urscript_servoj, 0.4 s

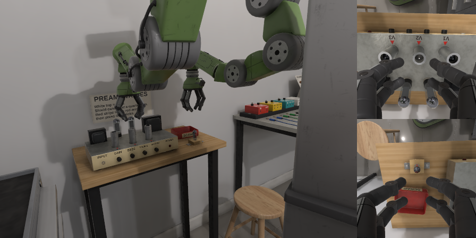R joints 16 -20 79 54 119 149 30, 466 -313 181, 0 0 -100, 31 95 0, 31, tips 18 -24 147, 18 23 147, -18 23 147, -18 -23 147. L joints -24 34 25 52 124 142 40, 588 -30 182, 0 0 -100, 31 95 0, 40, tips 18 28 147, 18 -28 146, -18 -28 146, -18 28 146. Torso joints 822. Base. Camera -137 481 366, 65 -73 -23, -75 -65 -5
servoj([0.2875, -0.3438, 1.3799, 0.9439, 2.0714, 2.6060, 0.5305]) # right
rq_move(192) # right
set_thumb([0.018, -0.024, 0.147]) # right
set_index([0.018, 0.023, 0.147]) # right
set_middle([-0.018, 0.023, 0.147]) # right
set_ring([-0.018, -0.023, 0.147]) # right
servoj([-0.4205, 0.5848, 0.4382, 0.9056, 2.1685, 2.4866, 0.6986]) # left
rq_move(174) # left
set_thumb([0.018, 0.028, 0.147]) # left
set_index([0.018, -0.028, 0.146]) # left
set_middle([-0.018, -0.028, 0.146]) # left
set_ring([-0.018, 0.028, 0.146]) # left
set_torso([0.822])
set_base([0.000, 0.000, 0.0000])

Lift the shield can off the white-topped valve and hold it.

servoj([0.2875, -0.3448, 1.3803, 0.9446, 2.0715, 2.6062, 0.5302]) # right
rq_move(191) # right
set_index([0.018, 0.024, 0.147]) # right
set_middle([-0.018, 0.024, 0.147]) # right
set_ring([-0.018, -0.024, 0.147]) # right
servoj([-0.4117, 0.6280, 0.3436, 0.8984, 2.2521, 2.3732, 0.7731]) # left
